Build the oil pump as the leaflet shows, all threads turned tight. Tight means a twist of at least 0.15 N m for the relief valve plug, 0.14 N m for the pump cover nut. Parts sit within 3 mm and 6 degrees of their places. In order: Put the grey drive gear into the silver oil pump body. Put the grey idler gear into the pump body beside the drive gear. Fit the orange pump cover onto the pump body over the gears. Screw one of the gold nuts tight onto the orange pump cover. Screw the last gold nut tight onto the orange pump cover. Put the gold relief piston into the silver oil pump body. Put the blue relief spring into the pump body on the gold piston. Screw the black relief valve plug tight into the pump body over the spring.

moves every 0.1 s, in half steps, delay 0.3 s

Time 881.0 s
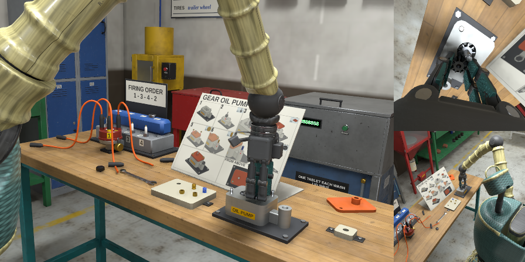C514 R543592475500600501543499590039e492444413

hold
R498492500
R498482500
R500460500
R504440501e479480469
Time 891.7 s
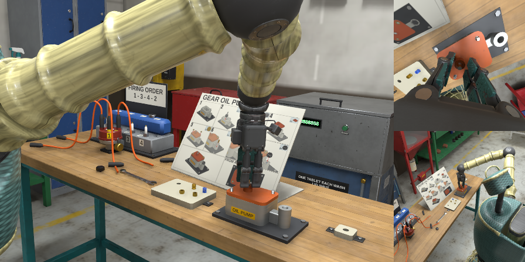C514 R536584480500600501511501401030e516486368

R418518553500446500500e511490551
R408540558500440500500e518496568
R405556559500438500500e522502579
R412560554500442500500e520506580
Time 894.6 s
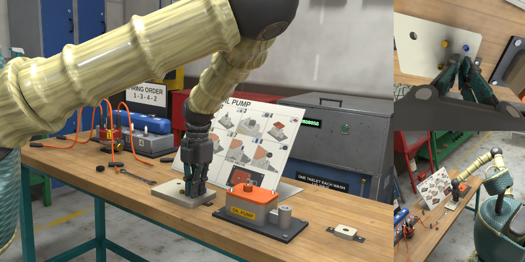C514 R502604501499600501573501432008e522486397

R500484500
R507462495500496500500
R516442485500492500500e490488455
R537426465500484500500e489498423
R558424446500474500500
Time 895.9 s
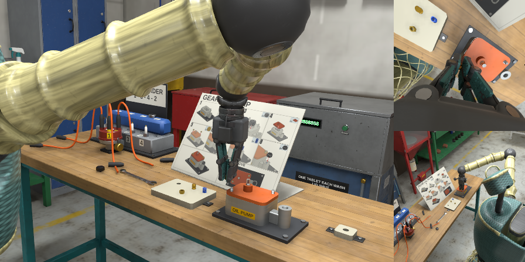C514 R525584479500600501592501462008e518493363

hold
R500502500
hold
hold
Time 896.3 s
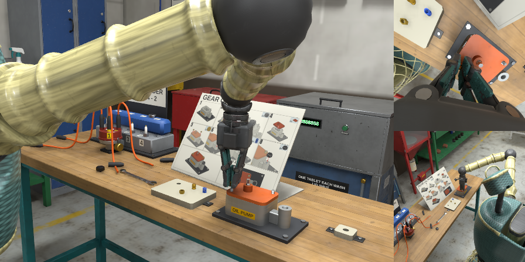C514 R526586478500600501593500463008e518493363

hold
R498500500
R498502500
R498504500
R498506502
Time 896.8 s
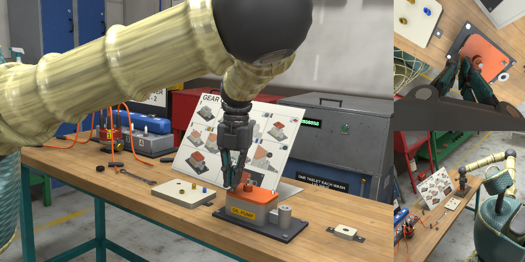C514 R526587478500600501593500463008e518493363

R498508502
R500508500
R500508500
hold
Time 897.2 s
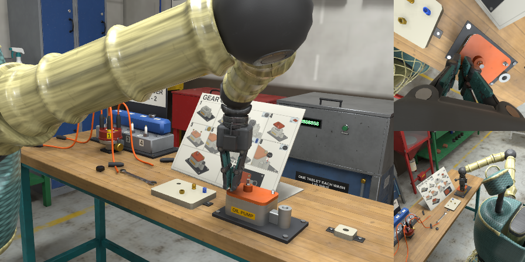C514 R526588479500600501593500463008e518493363

R498504502
hold
hold
R500504500500512500500
R500504500500528500500
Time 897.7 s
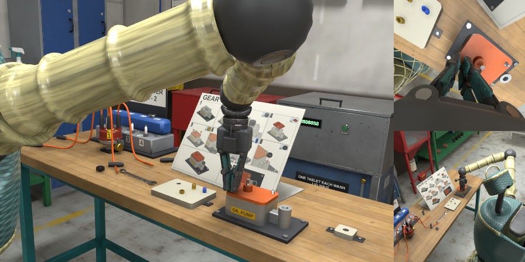C514 R526589478500600501593500463008e518493364

R500504502500558500500e499494504
R498504502500588500500
R500504502500600500500e497488507
R500504500500604500500
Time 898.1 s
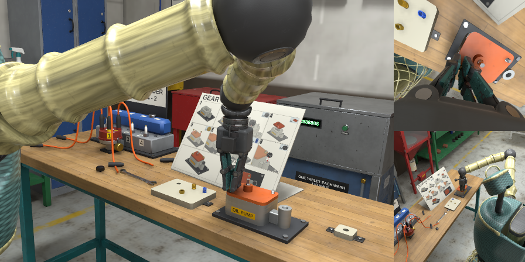C514 R526589478500600501582501443008e518492364

R500504500500604500500
R500504500500604500500e494478511
R500504502500606500500
R500504502500606500500e492474515
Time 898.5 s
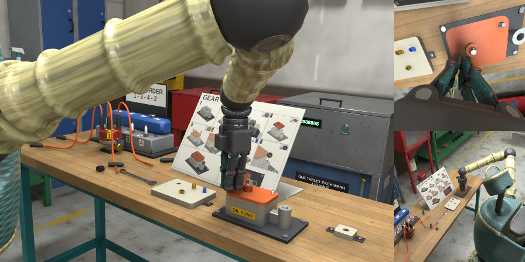C514 R526589478500600501520501402008e517488366

R500504500500608500500
R500504500500608500500e490474514
R500502500500606500500
R500502500500608500500e489468518
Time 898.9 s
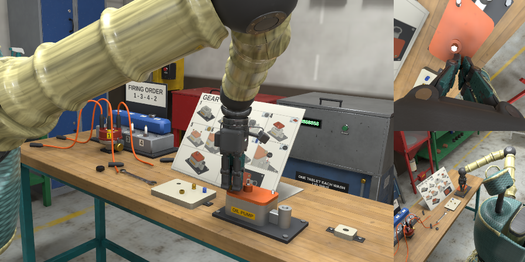C514 R526589479500600501444501417008e515483368

R500502500500608500500
R500502500500608500500e486464523
R500502500500608500500
R500502500500608500500e481458530
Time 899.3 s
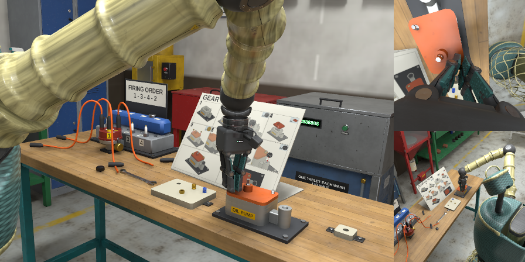C514 R526589479500600501404501472008e513478371

R500502500498608500500
R500502500500606500500e478454536
R500500500500608500500
R500500500498612502500e470450548
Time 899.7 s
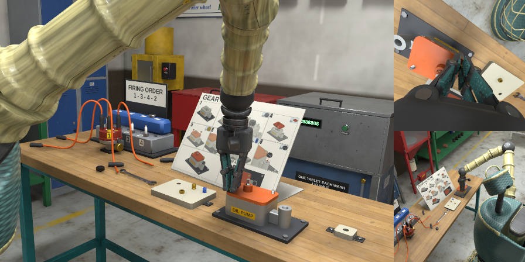C514 R526589479500600501419499559008e508466378

R500500500498616500500e466448552
R500500500498616500500
R500500500500618500500e457440570
R500500500498616500500e454444575
